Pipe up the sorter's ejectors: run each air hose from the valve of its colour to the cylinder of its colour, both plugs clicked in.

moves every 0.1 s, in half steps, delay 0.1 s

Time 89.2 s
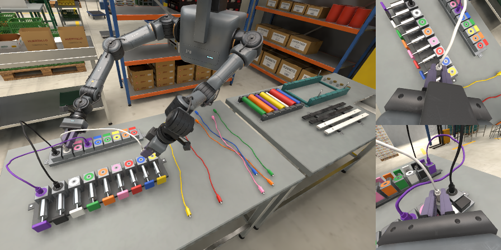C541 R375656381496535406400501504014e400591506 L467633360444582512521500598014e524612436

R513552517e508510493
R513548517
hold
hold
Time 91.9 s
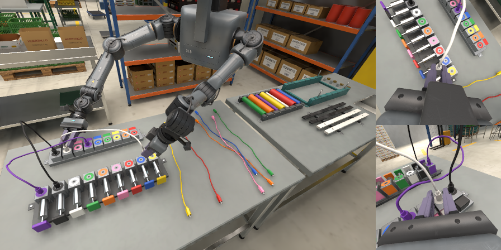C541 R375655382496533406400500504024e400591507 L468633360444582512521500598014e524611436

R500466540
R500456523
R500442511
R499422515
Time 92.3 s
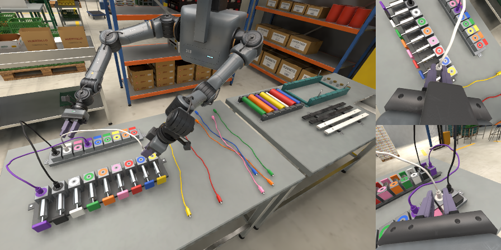C541 R375647389496533406400500504024e394584516 L468633360444582512521500598014e524611436

R496418536502500499500
R496442557
R496472570
R498490567500500500500
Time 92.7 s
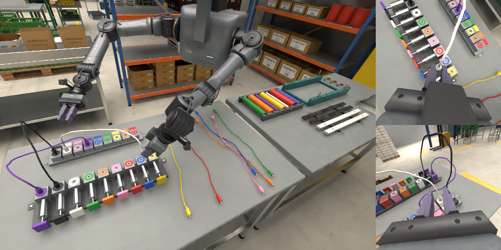C541 R374632399496534406400500504024e389574528 L467633360444582512521500598014e524611436

R497496555
R497500537
R498502522
hold
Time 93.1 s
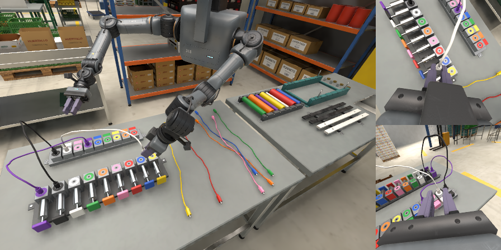C541 R374631409496534406400500504024e387572540 L468633360444582512521500598014e524611436

R501500502
hold
R500500500498500501500
Re500496494
hold
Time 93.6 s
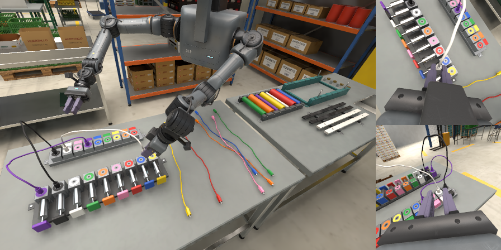C541 R374631410496533406400500504024e387572542 L468633360444582512521500598014e524611436

R499498498
hold
L502500499
L506500498 B500500498
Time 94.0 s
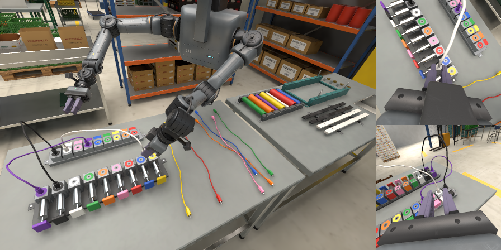C541 R374632410496533406400500504024e387571541 L468633360444582512521500598014e524611436

L513500495500498500500 B500500495
L519500493500496500500 B500500492
L524500491500496500500 B500500489
L530500489500494500500 B500500486
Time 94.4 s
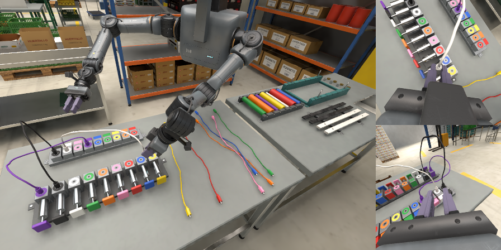C541 R372632413494533406400500506024e388571543 L468633360444582512521500598014e524612436

L536500487500494500500 B500500484
L540500487500494500500 B500500483
L544500486500492500500 B500500481
L547500482500492500500 B500500479
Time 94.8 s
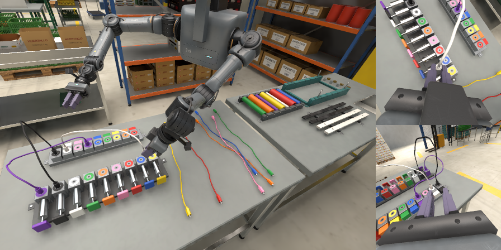C541 R366632421489533406401500511024e389571550 L468633360444582512521500598014e522615435

L549500482500492500500 B500500479
L551500481500490500500 B500500478
L551500481500490500500 B500500478
L549500484502492499500 B500500478
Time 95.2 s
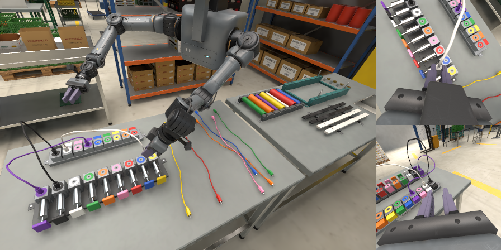C541 R360632433483533407402500518024e391571559 L468633360444582511520500598014e521618435

L547500484502492499500 B500500479
L545500483500492500500 B500500480
L543500484500494500500 B500500481
L537500486500494500500 B500500483
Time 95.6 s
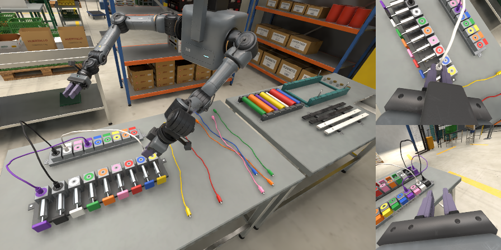C541 R355632444477533408403500524024e394571568 L468633360444582512521500598014e519621434

L532500488500494500500 B500500485
L528500489500494500500e514510492 B500500488
L522500492500496500500e512510493 B500500490
L515500494500498500500e507506495 B500500493
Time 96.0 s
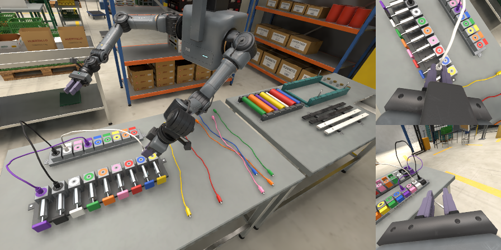C541 R351632452473533410404500528024e396571575 L468633360444582512520500598014e518623433

L509500495 B500500496
hold
hold
hold
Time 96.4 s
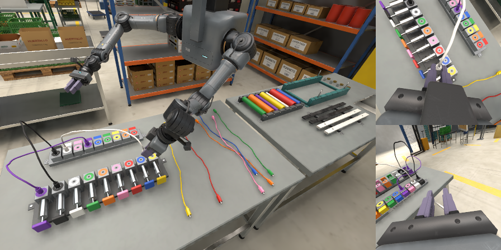C541 R351632454472533410404500529024e397571577 L468633360444582512521500598014e518624433

hold
L496512491501492497500
L490522480502480493500
L481522462502464489500
L473518446501450487500
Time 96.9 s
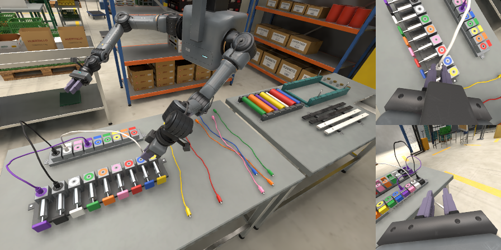C541 R351632454472533410404500529024e397571577 L467636358445583509514499599014e518624432

L470512437498442490500
L470508437497440493500
L470508437497440497500
L469506435494440500500
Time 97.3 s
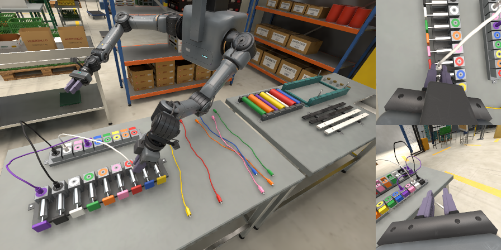C541 R351632453472533410404500529024e397571577 L461639345454588488472499596014e518620428

L469504435491442505500
L468504437491444510500
L473502450492454512500
L480500465493468509500
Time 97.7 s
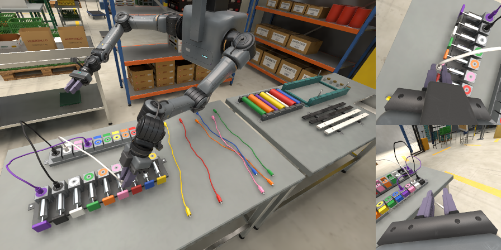C541 R351632454472533410404500529024e397571577 L454641331461585465434501575014e512612426

L491500482496482506500e484484504
L498500494
hold
hold
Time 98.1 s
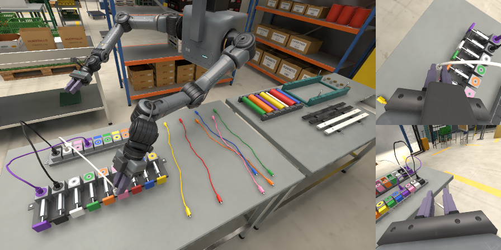C541 R351632454472533410404500529024e397571577 L451641326464582456423500563014e509609427

B500500499
B500500489
B500500472
B500500456
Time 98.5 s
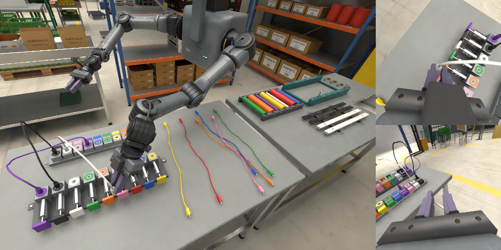C541 R349632457470533410405500532024e398571579 L447641327463582457424500565014e507609427

L497500503 B500500447
B500500447
B500500455
B500500470
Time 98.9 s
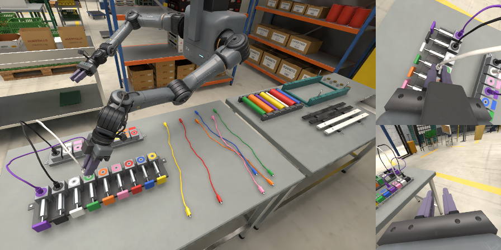C541 R342632484458533416411500545024e408571598 L420641341457582462434500575014e493609431

hold
hold
hold
hold
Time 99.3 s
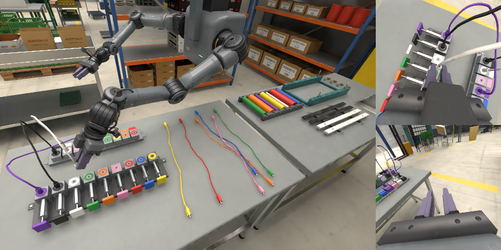C541 R340632494454533418413500549024e412571604 L411641347455582465438500579014e489609433

hold
hold
L497502499
L490506497
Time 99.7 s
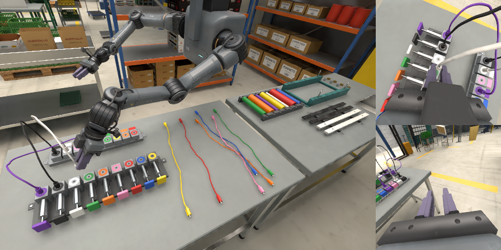C541 R340632494454533418413500549024e412571604 L411641347455582465438500579014e489609433

L478514487
L468520478
L473514478
L481508484
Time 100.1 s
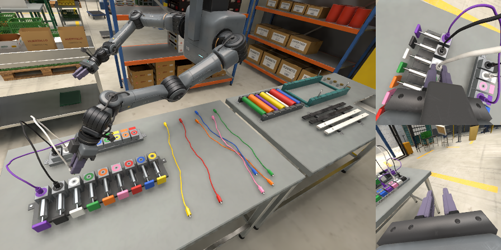C541 R340632494453533418413500549024e412571604 L406644344455582465438500579014e487604430

L491504493
L497502499
hold
hold
hold
